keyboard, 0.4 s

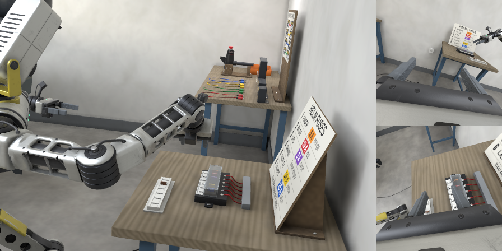R 48 413 1167, 11 69 71, 99 0 -15, 58. L -457 467 1608, 99 7 -14, -13 -8 -99, 110. Base. Camera 572, 2 30 95, 100 -7 0

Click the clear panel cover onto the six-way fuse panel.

esc
